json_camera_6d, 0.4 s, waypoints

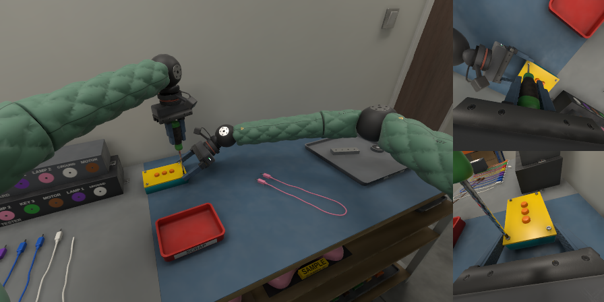R -166 68 790, -79 61 -4, -39 -45 80, 100. L -160 -41 683, 4 86 51, -75 36 -56, 29. Base. Camera 487, -4 -86 -51
{"right": {"position": [-0.166, 0.068, 0.790], "rotation": [-0.467, -0.652, -0.598, -0.392, -0.453, 0.801], "gripper": 0.100}, "left": {"position": [-0.160, -0.041, 0.683], "rotation": [0.664, 0.361, -0.655, -0.747, 0.365, -0.556], "gripper": 0.029}, "base": [0.000, 0.000, 0.000]}

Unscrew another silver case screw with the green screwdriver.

{"right": {"position": [-0.166, 0.069, 0.791], "rotation": [-0.467, -0.653, -0.596, -0.392, -0.452, 0.802], "gripper": 0.088}, "left": {"position": [-0.162, -0.039, 0.683], "rotation": [0.995, -0.079, 0.058, 0.090, 0.506, -0.858], "gripper": 0.010}, "base": [0.000, 0.000, 0.000]}
